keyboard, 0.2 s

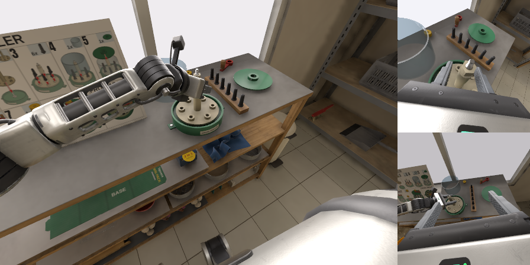R 188 18 347, -45 54 71, 82 -5 57, 110. L 2 298 443, 42 58 70, 86 0 -52, 52. Base. Head -23 49. Camera 414, 0 76 65, 100 0 0

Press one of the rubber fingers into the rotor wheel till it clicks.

R> a1 f12 w5 x40 L> a5 r7 s8
